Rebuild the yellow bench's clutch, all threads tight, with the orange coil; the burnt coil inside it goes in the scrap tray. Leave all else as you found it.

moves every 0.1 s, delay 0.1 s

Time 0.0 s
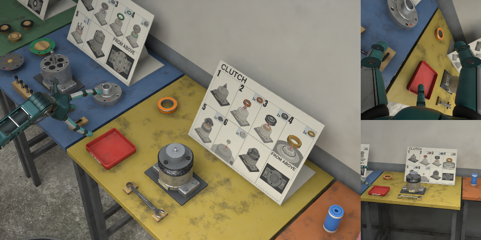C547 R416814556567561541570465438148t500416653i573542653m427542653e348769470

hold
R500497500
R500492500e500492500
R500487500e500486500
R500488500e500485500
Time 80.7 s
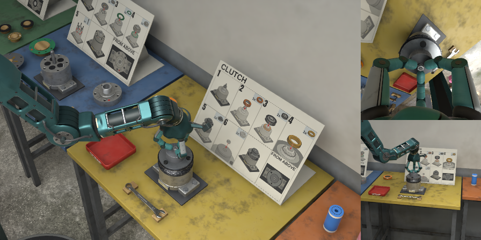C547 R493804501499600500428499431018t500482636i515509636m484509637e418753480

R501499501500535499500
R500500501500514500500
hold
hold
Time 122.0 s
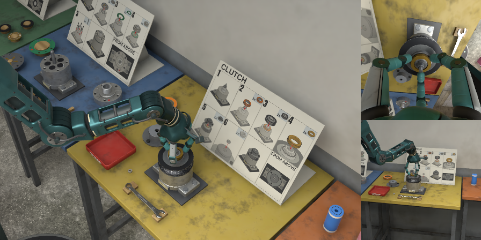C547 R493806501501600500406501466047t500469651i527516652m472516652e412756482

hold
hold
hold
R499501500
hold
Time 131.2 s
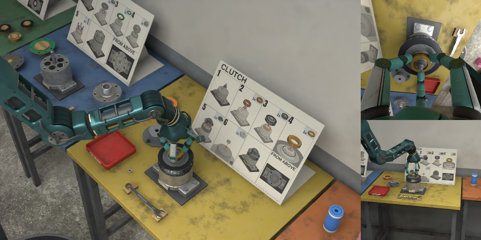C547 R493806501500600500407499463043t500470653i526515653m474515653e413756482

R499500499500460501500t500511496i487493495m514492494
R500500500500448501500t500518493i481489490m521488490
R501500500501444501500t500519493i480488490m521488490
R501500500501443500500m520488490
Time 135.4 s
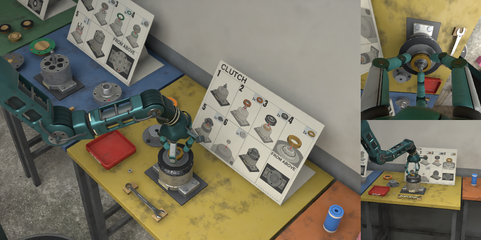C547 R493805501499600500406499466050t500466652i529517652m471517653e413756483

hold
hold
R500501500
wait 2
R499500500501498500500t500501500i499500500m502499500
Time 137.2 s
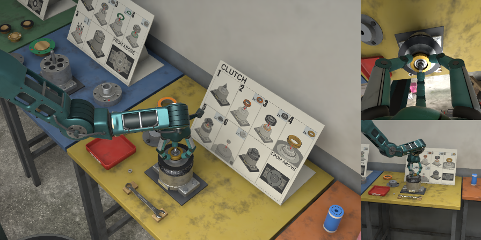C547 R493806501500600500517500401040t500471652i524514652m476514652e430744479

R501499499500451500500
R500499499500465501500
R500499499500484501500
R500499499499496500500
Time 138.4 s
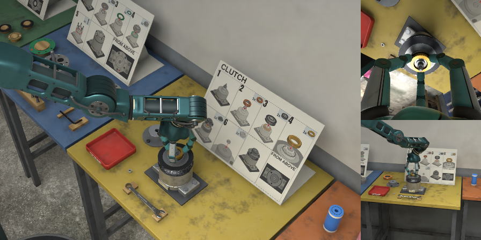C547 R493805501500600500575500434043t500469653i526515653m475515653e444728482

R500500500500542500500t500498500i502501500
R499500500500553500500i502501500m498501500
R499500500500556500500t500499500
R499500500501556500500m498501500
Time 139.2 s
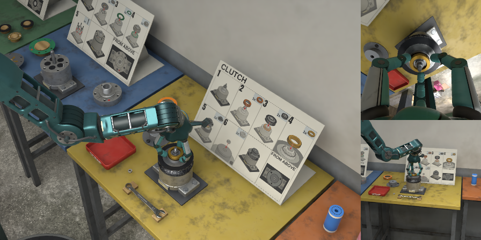C547 R493805500499600500452500412049t500466652i528516652m471517652e420752479

R500500501500554500500
R500500501499536499500
R500500501499514499500
hold
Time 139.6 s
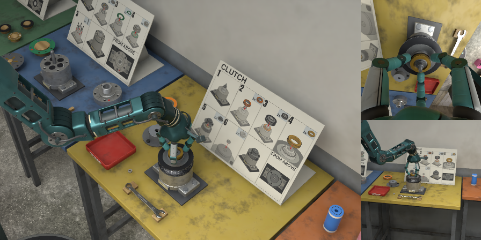C547 R493805501500600501407500464050t500466652i529517652m471517652e412756482

hold
R500500500500498500500t500501500i499499500m502499500
R500500500500497501500t500504500i497498500m504498500
R500500500500496501500
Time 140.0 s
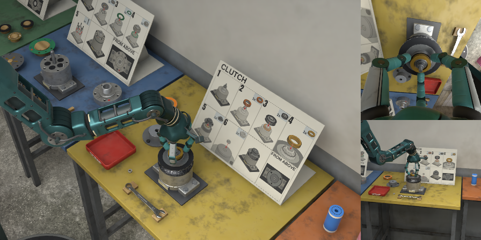C547 R493805501500600500406500465050t500467652i529516652m471517652e412756482

R500500500500493500500t500504500i497498500m504498500
R499500499499475500500t500501501i497498501m500500499
R499500499500456500500t500502499i497498499m504498498
R500501499500446500500t500509497i490494496m512493496
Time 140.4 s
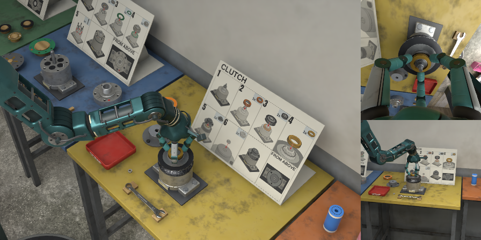C547 R493805501500600499414499449044t500469653i526515652m474515653e413756482

R500501500501444500500t500516494i483490492m519489492
R500500500501444501500t500518493i482489491m520488491
R500500500500443501500
R500500500500443500500
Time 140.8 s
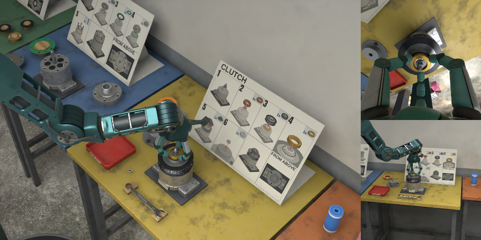C547 R493805501500600500476500403041t500470652i524514652m476514652e423750479

R500500500501445500500
R500499500501449501500i482489492
R500500500500454500500
R500500500500464500500
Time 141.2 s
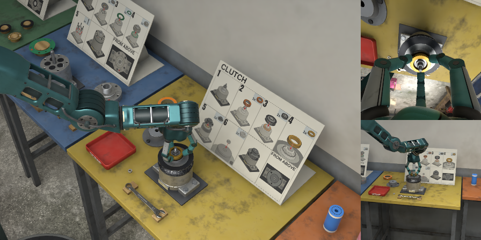C547 R493805501500600500553500415041t500470652i524514652m475514652e438736480

R499499500500481500500
hold
hold
R499500500500502501500t500513495i486491493m515490493
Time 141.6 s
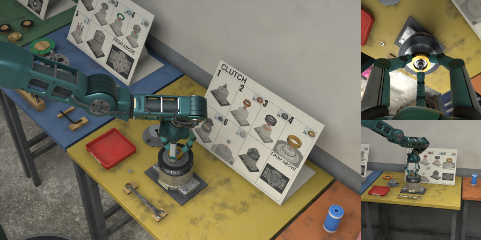C547 R493805501500600500578500437041t500471652i524514652m475514652e444727483

R499500500500503501500t500505498i494496498m506496498
R499500500500504500500t500499500i501500500m499500500
R499500500500507500500t500499500
R500500499500523500500t500498500i501501500m499501500
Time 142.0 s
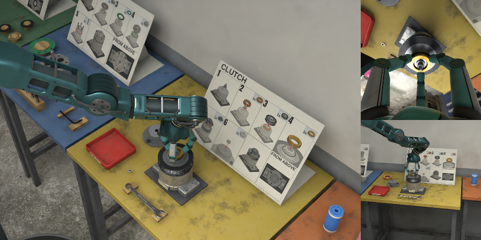C547 R493805501500600500575500434042t500470652i525515652m475515652e444727483

R500500499500541500500t500498500i501501500m499501500
R499500500500551500500
R499500500500554499500
R500500500500556499500
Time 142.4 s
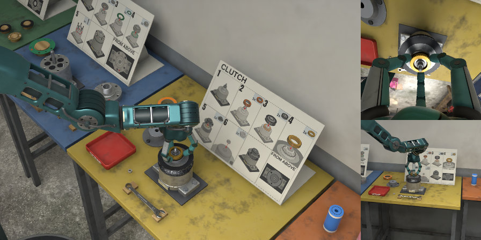C547 R493805501499600500534500406047t500467652i527516652m473515652e434740480

R499500500500556500500i501501500m499501500
R499500501500556500500
R499501501500556500500
R500500501500556499500m499501500
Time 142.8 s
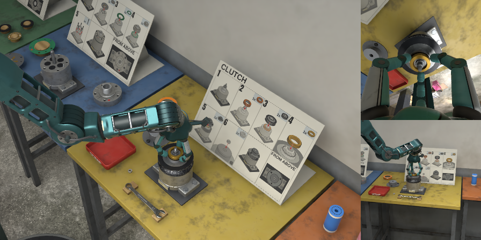C547 R493805501499600500455499411048t500467652i528516652m472516652e420752479

R500500500499555499500
R500500501500538499500i501500500
Rt500499500
R500500500499503500500
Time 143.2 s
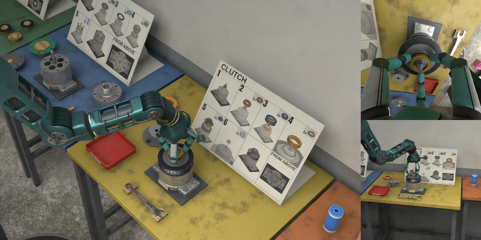C547 R493805501500600501407500463049t500467652i528516652m471517652e412756482

hold
hold
R500500500500498501500t500501500i499500500m501500500
R500500500500497501500t500504500i496498500m504498500
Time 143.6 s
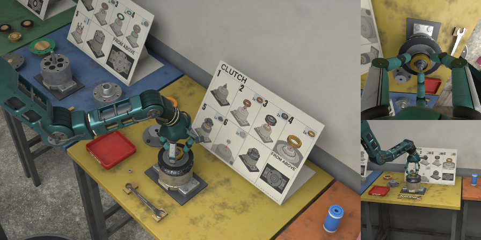C547 R493805501500600500406500466050t500466652i529517652m471517652e412756483

R500500500500496500500
R500500500500493500500t500504500i496498500m504498500
R499500499500475500500t500499500i500500501m501500500
R500501499500456501500t500506498i493496497m508495497
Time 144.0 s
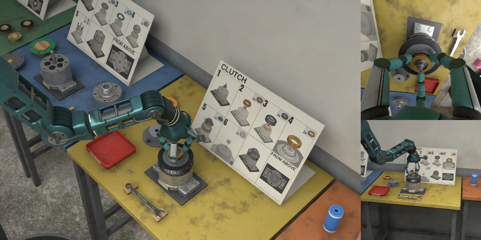C547 R493805501500600500409500460045t500469652i526515652m473516653e413756482

R500501499501446500500t500513496i485491494m515491494
R501500500501444500500t500517494i480488490m520489491
R501499500501443500500
R501499500501444500500
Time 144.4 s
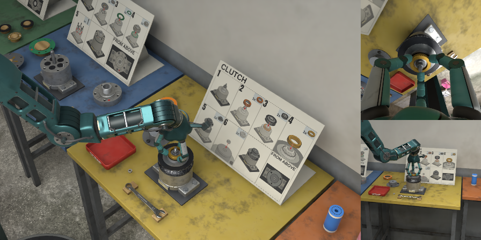C547 R493806501500600499457499410040t500471652i524514652m476514652e420752479

R500499500501444500500
R500499500500444500500
R500499500500449501500
R500499500500455501500
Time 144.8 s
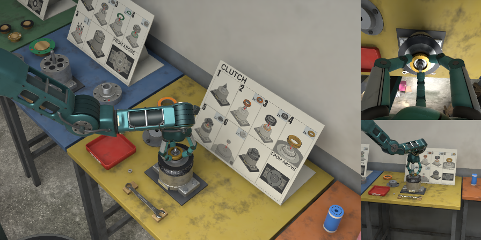C547 R493806501500600500537500407040t500471652i524514652m476514652e434740480

R500499500500464500500
R499499500500480500500
hold
hold
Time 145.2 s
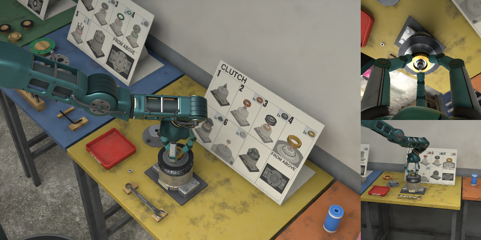C547 R493806501500600500577500436040t500471652i524514651m476514652e445727483

R499499500500502500500t500513495i485491493m515491493
R499499500500503500500t500505499i493496498m507496498
R499499500500504500500t500499500i501500500m499500500
R500499500500507500500t500499500
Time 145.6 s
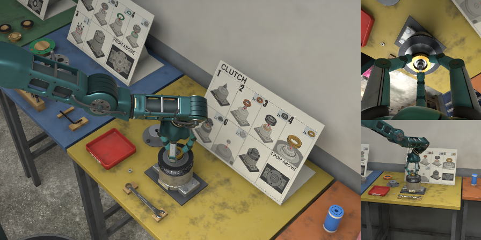C547 R493805501500600500576500435040t500470652i524514652m476514652e444727483

R500500500500522500500t500498500i501501500m499501500
R500500499500539500500t500498500i501501500m499501500
R499500499500549500500
R499500500500554500500
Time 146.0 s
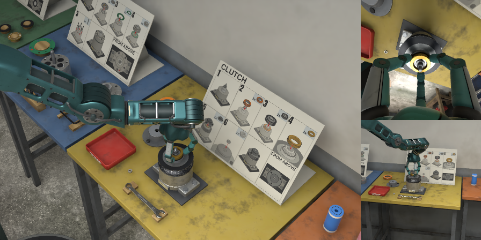C547 R493805501499600499553500415045t500467652i526515652m474515652e438735481

R499500500500555500500i501501500m499501500
R499501500500556499500
R500501501500556499500
R499500501500556500500i501501500m499501500
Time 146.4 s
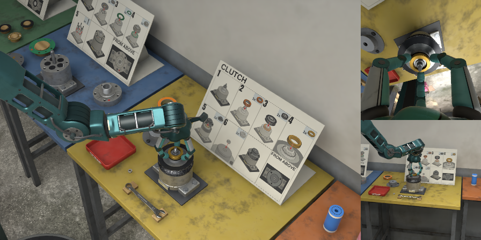C547 R493805500499600500476499403047t500467652i527516652m473516652e424749479

R499500501499557500500
R500500500499556500500
R501500501500539499500
R500500501500517499500
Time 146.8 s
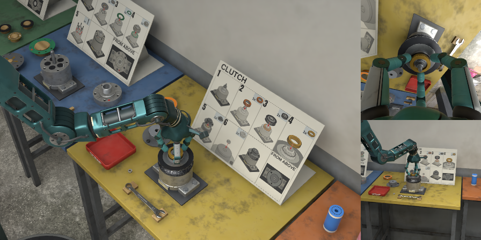C547 R493805500499600500413499452049t500467652i528516652m472516652e414755482

Ri501500500m499500500
R500500500
Rt500501500i499500500m501500500
R500500500499499500500t500505500i496498500m504498500
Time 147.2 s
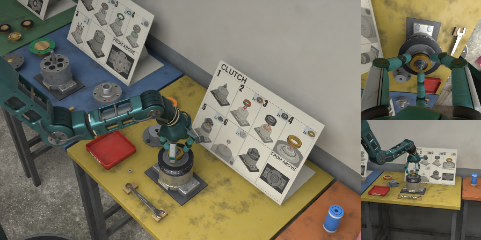C547 R493805501500600500406500465049t500467652i529517652m471517652e413756482

R499500500499498500500
R499500500500497500500t500505500i496498500m504498500
R500500500500496500500t500499500i496498500m499500500
R500500500500481500500t500502499i499499499m502499499
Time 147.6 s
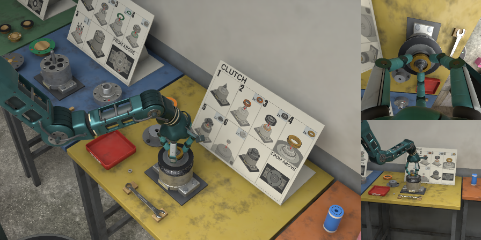C547 R493805501500600500407500463043t500470653i526515652m474515653e413756482

R499500500500460500500t500508497i491495496m510494496
R500500500500447500500t500516495i484491493m518490493
R501500500500444501500t500519493i480488491m520488491
R501500500500444501500
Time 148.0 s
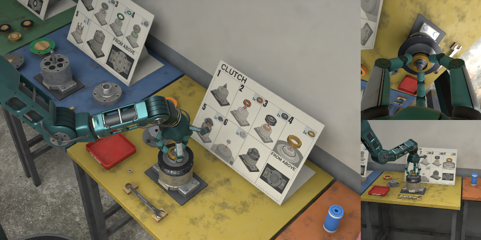C547 R493805501500600499435499424041t500470652i524514652m475514652e416754480

R500500499501444500500
R500500499501444500500i481489491
R500500500500444501500
R500499500500447501500
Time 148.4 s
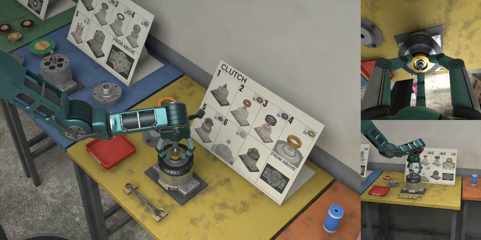C547 R493805501501600499511499401040t500471652i524514652m476514652e429745479

R500499500500452501500
R500499500500460501500
R500499500500477500500
R499499500500492500500
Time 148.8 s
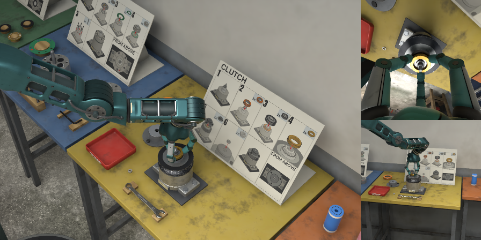C547 R493805501500600500573500431040t500471652i524514652m475514652e443729482

hold
hold
R500500499500502500500t500512496i488492495m512492495
R499499499500503500500t500503499i497498499m503498499
